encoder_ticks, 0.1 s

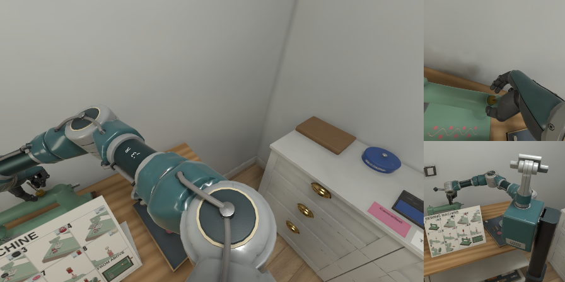R joints 86 33 -105 60 57 -76 99, 708 -305 219, 1 0 -100, 47 -88 0, 39, tips 14 18 124, 24 73 126, 6 72 125, -10 40 66, -21 39 59. Torso joints 786. Base. Head -80 43. Camera 70 -86 753, 12 -72 -68, -99 -17 0
3030,2426,857,2728,2697,1187,3169,39,14,18,124,24,73,126,6,72,125,-10,40,66,-21,39,59,786,0,0,2048,1137,2534

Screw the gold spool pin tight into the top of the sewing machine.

3030,2426,857,2730,2697,1187,3170,35,15,22,124,24,72,125,6,72,125,-10,40,66,-21,39,59,786,0,0,2048,1137,2534
